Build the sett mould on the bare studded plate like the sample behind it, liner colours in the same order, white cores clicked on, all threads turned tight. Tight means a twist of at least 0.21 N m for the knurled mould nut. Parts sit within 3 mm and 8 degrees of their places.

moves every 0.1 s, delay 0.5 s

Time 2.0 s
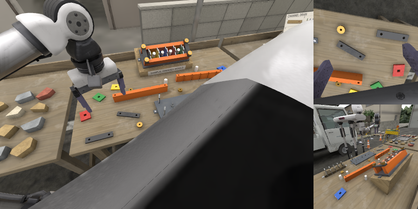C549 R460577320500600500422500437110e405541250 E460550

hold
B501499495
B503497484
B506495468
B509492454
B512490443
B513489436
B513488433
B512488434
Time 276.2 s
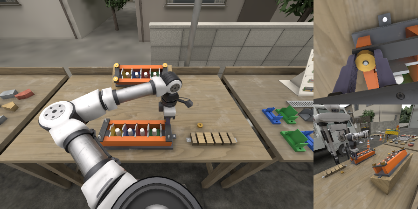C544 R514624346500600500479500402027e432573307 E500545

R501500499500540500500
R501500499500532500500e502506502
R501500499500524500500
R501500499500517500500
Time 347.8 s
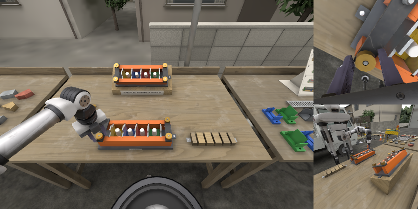C544 R436623324500600500557500582038e412558236 E500545

R500500500501451500485
R500500500500468500500
R500500500500487500500
R500500500500497500500
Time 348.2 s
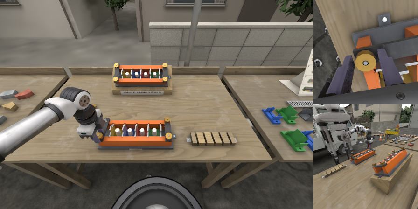C544 R436623323500600499482500598038e414553236 E500545

hold
hold
hold
R500499500500500500495
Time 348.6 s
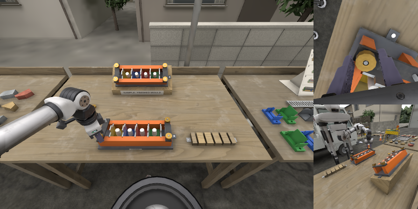C544 R436623323500600500438500579038e415549237 E500545

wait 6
R500498500500522500500
R500499500500543500500e496514499
R500499500500551500500
R500499500500552500500
R500499501500553500500
R500499501500553499500
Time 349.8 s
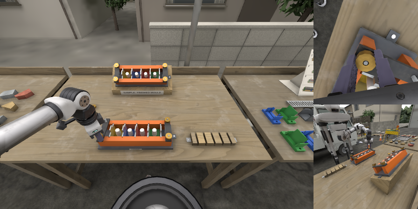C544 R437623323500600500441500581027e415550236 E500545

R500499501500552499500
R500499501500552500500e497513501
R500499501500552500500
R500499501500552499500
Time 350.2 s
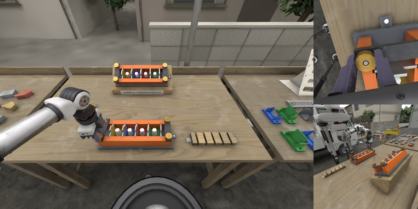C544 R437623323500600500513500599027e413555236 E500545

R500499501500553499500
R500499501500553500500
R500499501500552500500e498512501
R501499501500552499500
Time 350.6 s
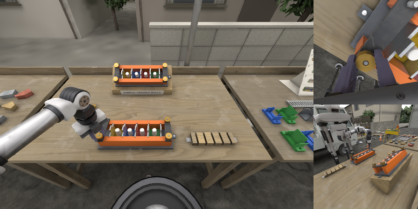C544 R437623323500600500579500561027e412561236 E500545

R501499501500553499500
R501499501500553499500
R501499501500552499500
R501499501500552499500
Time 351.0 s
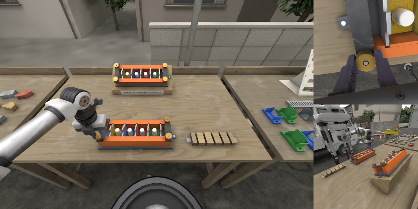C544 R437623323500600500599500487027e411566236 E500545

R501499501500553499500
R501499501500553499500
R501499501500552499500
R501499501500552499500
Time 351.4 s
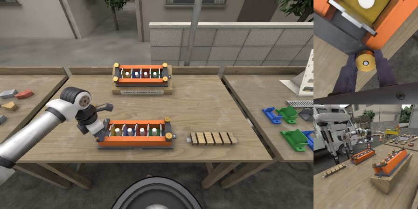C544 R437623323500600500561500421027e411569237 E500545

R501499501500553500500e499509501
R501499500500553500500
R501499500500552500500
R501499500500552500500
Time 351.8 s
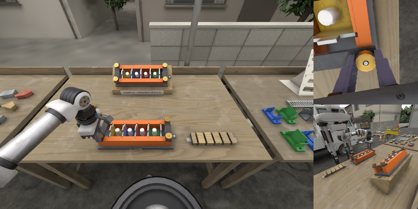C544 R437623323500600500487500401027e410572237 E500545

R501499500500553500500
R501499500499549500511
R501499500499531500500
hold
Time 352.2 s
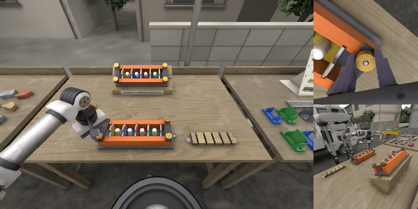C544 R437624323500600500421500439027e410576237 E500545

hold
R500500500500500499500
hold
R500500500500496500500
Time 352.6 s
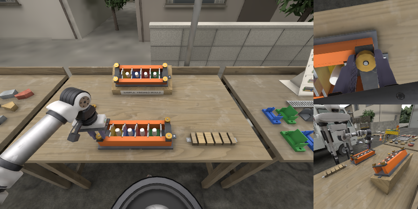C544 R437624323499600500400499507027e410577237 E500545

R501500500500478501500
R501500500500459500500e500499500
R500500500500450500500
R500500500500448500500
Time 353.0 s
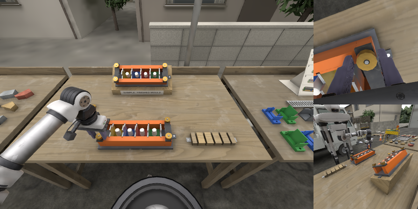C544 R437623323500600500401500511038e410577237 E500545

R500500500500448500500
R500500501500448500500
R500500501500448500500
R500500500500448500500
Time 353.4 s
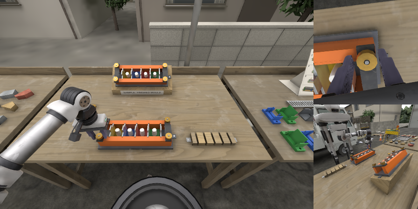C544 R437623323500600500405500470038e410576237 E500545

R500500500500448501500
R500500500500448501500
R500500501500448500500e500497500
R499499500500448500500
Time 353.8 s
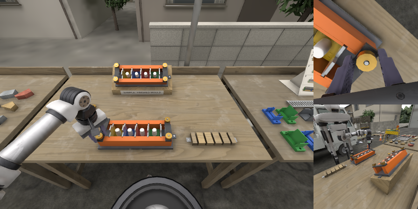C544 R437623324500600500453500412038e410573237 E500545

R499499500500448500500
R500500500500448500500
R500500500500448500500
R500500500500448500500
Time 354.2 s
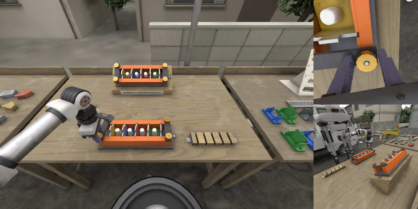C544 R437623324500600500529500404038e410570237 E500545

R499500500500448501500
R499500500500448501500
R500500500500448500500
R500500500500448500500
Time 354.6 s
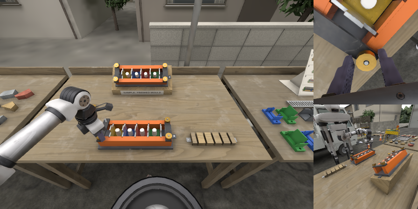C544 R437623324500600500588499452038e411567237 E500545

R500500499500448501500
R500500500500448501500e502490500
R500500500500448500500
R500500500500452500477
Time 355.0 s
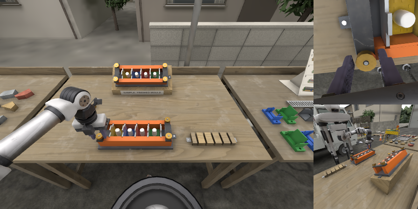C544 R436623324500600500596500528038e411562236 E500545

R500500499500468500500
R500500500500486500500
R500500500
hold
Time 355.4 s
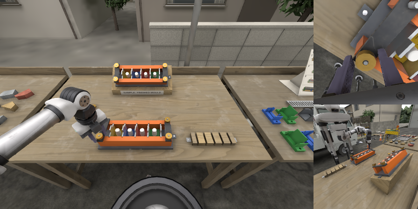C544 R437623324500600500548500588038e412558236 E500545

hold
hold
hold
hold
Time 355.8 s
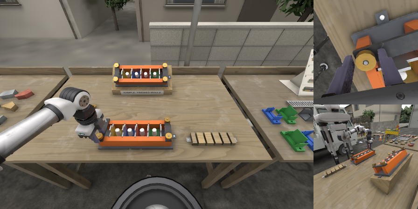C544 R437623324500600500511500599033e413556236 E500545

hold
hold
R500501500
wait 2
R500501500500521500500
R500501501501542500500
R500501501501550500500e497515500
R500501501500551500500
R500501501500551500500
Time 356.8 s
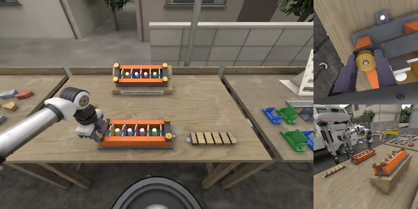C544 R436623323500600500511500599027e413556236 E500545

R500501501500551499500
R501501501500551499500
R501501501500551499500
R501501501500552499500
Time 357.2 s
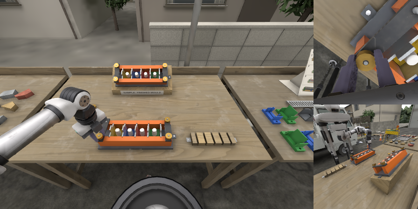C544 R437623324500600499571501570027e412560236 E500545

R501501501500552499500e498514501
R501501501500551499500
R501501501500551499500
R501501501499551499500
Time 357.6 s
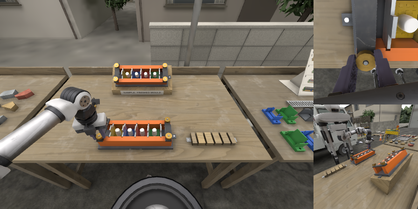C544 R437624324499600500600501503027e411564236 E500545

R501501501499551499500
R501501501499551499500
R501501501499551499500
R501501501499552499500
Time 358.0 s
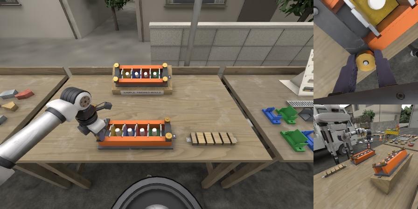C544 R437624324499600500574501433027e411568236 E500545

R501501501499551499500e499510503
R501501501499546499500
R501501501499539499500
R501501501499531500500
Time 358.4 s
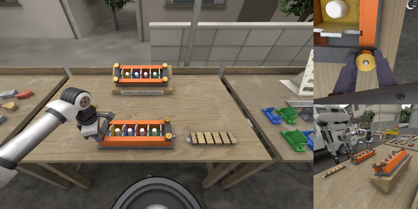C544 R437624323499600500508500400027e410571237 E500545

R501501501499524500500
R501501501499518500500
R501501501499512500500
R501501501500507500500
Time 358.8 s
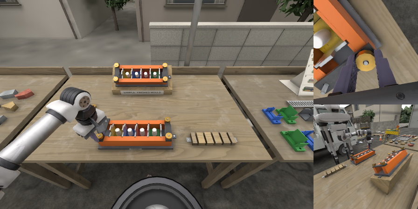C544 R437623323500600500444500417027e410574237 E500545

hold
hold
R501501501500505500500
R501501501500509500500
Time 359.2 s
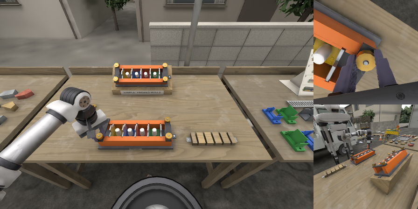C544 R437623323500600500424500435027e410575237 E500545

hold
hold
R501501501500502500500
hold
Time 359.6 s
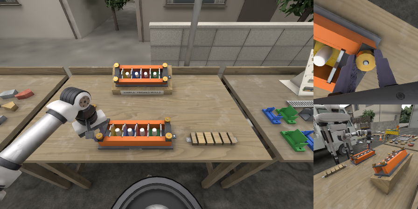C544 R437623323500600500421500438027e410575237 E500545

R500500500500500500500
hold
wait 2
R500500500500500500512
hold
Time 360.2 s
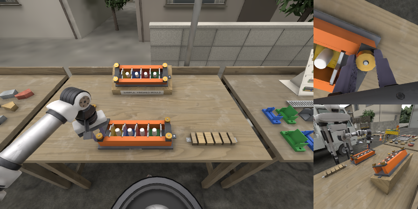C544 R437623323500600500418500442027e410575237 E500545

hold
hold
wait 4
R499488503
R497477508500496500506
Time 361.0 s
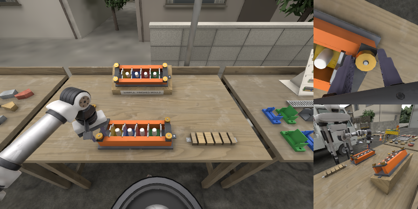C544 R437623323500600500418500442039e410575237 E500545

R490480522500485500500
R482490536500473500500
R477498544499468500500
R476502546500468500500
R476507547500468500500
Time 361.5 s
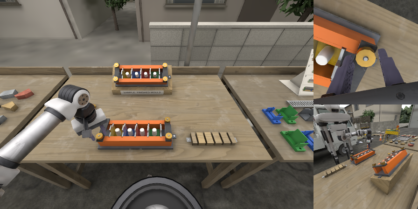C544 R436618325500600500420500440039e410572239 E500545

R476511547500468501500
R476513547501468501500
R476513546501468501500
R476513546500468501500
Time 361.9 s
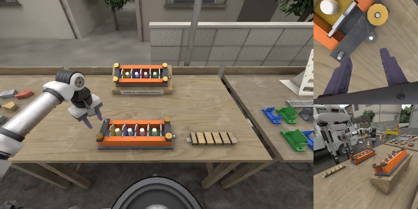C544 R427616342500600499452500412045e410568254 E500545

R476513547500468501500
R477514545501468501500
R478513542501470501500
R481511536500475501500
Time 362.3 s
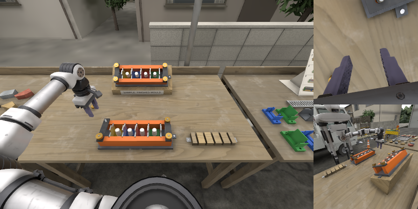C544 R417621363501600499499499400045e413569273 E500545

R486508527500481501500
R492505515501490501500
R497502505501497501500
hold
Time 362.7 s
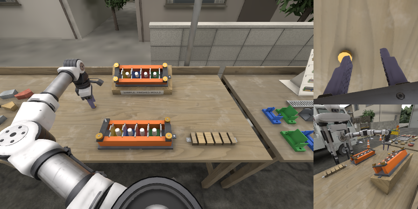C544 R408626382501600500544499410045e422572293 E500545

hold
R495510497500497501500
R492520494500494501500
R493525495500494500500
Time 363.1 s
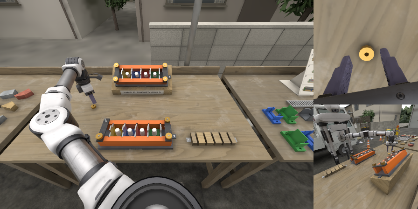C544 R404628390501600500559500420045e428573303 E500545

R497523498500497500500
R499519499
R500514499
R500508500
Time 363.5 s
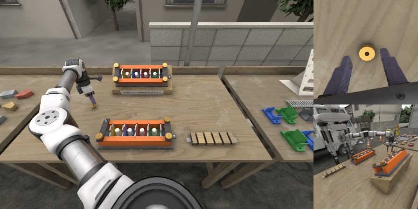C544 R402632389500600500563500422045e427575301 E500545

hold
hold
R500499500500500500479
hold
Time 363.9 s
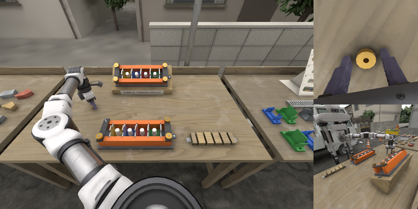C544 R401640388500600500565500424045e427579301 E500545

hold
hold
hold
hold
hold
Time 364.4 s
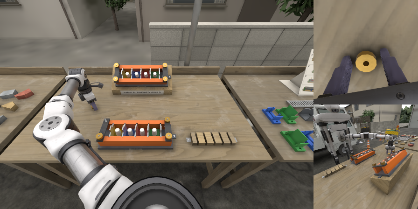C544 R401641388500600500565500424045e427579301 E500545

hold
R502488497500498500500
R505477494500494500500
R511475487500488500500
R516480480500484500500
R520483475500482500500
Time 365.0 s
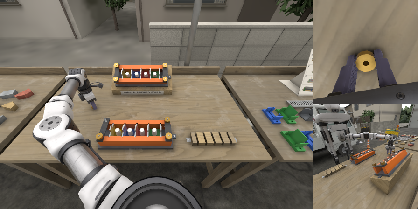C544 R401641388500600500565500424027e427579301 E500545

R521484474500481500500
R522484474500480500500
R522484474500480499500
R522484474500481499500e491494475
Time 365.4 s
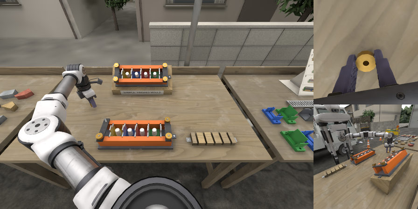C544 R406632383499600500576501435027e422574293 E500545

R522485474500481500500
R522485474500480500500
R522484475500480499500
R522485474500481499500
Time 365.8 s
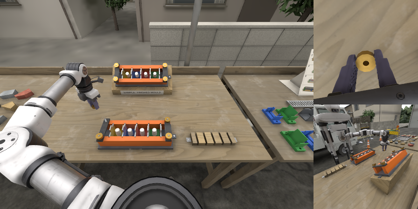C544 R415625371499600500592501460027e416570280 E500545

R522488474499481500500
R522492473499481500500
R522497473500481500500
R520503476500482499500
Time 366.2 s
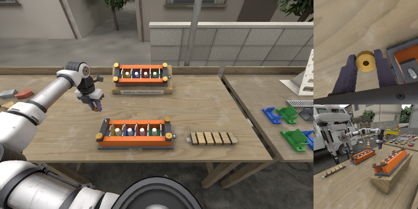C544 R424618360499600501599501488027e413566269 E500545

R516506482500485499500
R509505490500492500500
hold
hold
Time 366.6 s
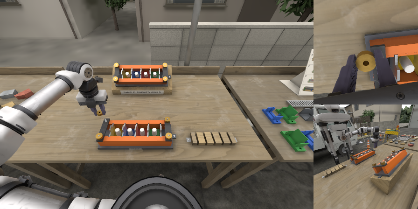C544 R434615348499600500599501517027e412562260 E500545

hold
hold
hold
R499501502
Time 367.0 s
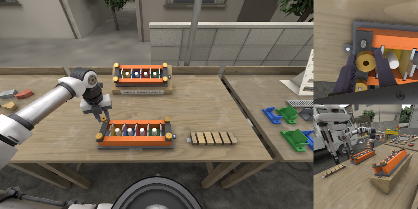C544 R438617343499600500595501530027e411562256 E500545

R499501503
R499501504
R499501504
R498501504
R498501503
R499501503
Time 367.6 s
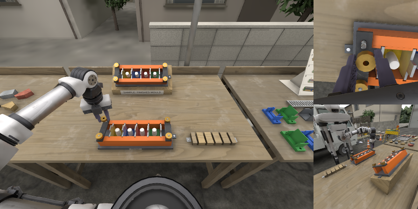C544 R438617343499600500595501530027e411562257 E500545

R499501504
R499501504
R499501503
R499502502
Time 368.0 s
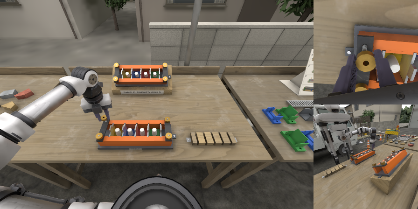C544 R437617345499600500595501530027e411562258 E500545

R500504501
R500505500
R500505500
R500505500
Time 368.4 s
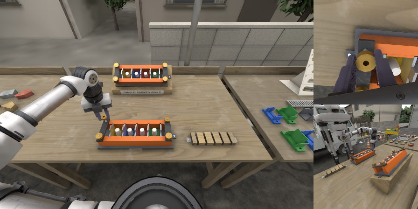C544 R437618347499600500595501530027e411562259 E500545

R500505500
R500505500
R500505500
hold
